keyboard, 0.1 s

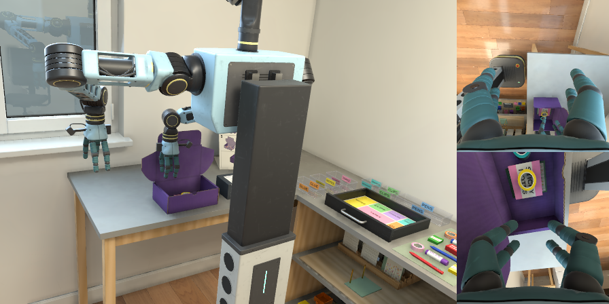R -188 613 1484, 0 100 0, 39 0 -92, 45, tips 19 -30 131, 19 31 131, -19 31 131, -19 -31 131. L -400 497 1247, 0 100 0, -54 0 84, 112, tips 18 66 131, 19 -66 131, -19 -66 131, -19 66 131. Base. Camera 1542, 3 32 95, 100 -9 0

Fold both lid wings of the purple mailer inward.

R> d22 r3 w12 k1 q1 j1 x13 thumb 0 1 0 index 0 -2 0 middle 0 -4 0 ring 0 4 0 L> d13 f2 w20 i1 l1 x19 thumb 0 -5 0 index 0 5 0 middle 0 5 0 ring 0 -5 0
